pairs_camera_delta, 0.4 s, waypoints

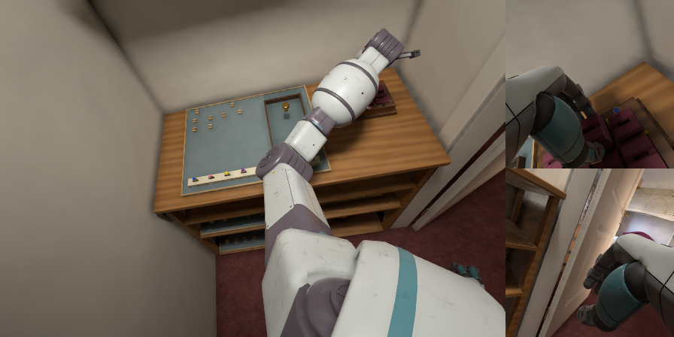R 629 342 828, 32 -5 95, 47 -86 -20, 30, tips 21 33 154, 30 83 155, 6 83 154. L 418 -324 974, 18 50 85, 7 85 -52, 43, tips 22 -25 153, 30 -88 155, 5 -88 154. Base. Camera 1604, -18 -52 -83

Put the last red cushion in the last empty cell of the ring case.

R: position x=+1 y=-1 z=-1 thumb thumb_x=+1 thumb_y=+0 thumb_z=-1 index index_x=+0 index_y=-1 index_z=+0 middle middle_x=+0 middle_y=+0 middle_z=+0 | L: position x=+2 y=+5 z=+8 grip=-14 thumb thumb_x=+1 thumb_y=-18 thumb_z=-3 index index_x=+0 index_y=+11 index_z=-2 middle middle_x=+0 middle_y=+7 middle_z=-2 | base forward=+0 left=+0 turn_left=+0.0
